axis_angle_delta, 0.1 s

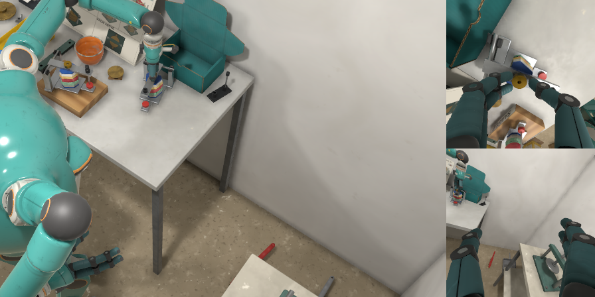R 155 -370 347, 90 42 -9, 40 -76 52, 126, tips 0 -75 146, 12 74 147, -12 74 147. L 455 315 120, 0 1 -100, -26 -96 -1, 26, tips 0 22 145, 12 -21 146, -12 -21 147. Base. Camera 143 -971 1629, 25 51 -83, 95 -31 10

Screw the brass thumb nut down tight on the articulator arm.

right position: 0.0 0.0 0.0; rotation: 0.37 0.92 -0.13 0.1
left position: 0.1 0.0 -0.1; rotation: 0.00 0.00 1.00 29.0; gripper: 2.7; thumb: 0.0 0.1 0.1; index: 0.0 0.0 0.0; middle: 0.0 0.0 0.0
base: 0.0 0.0 0.0
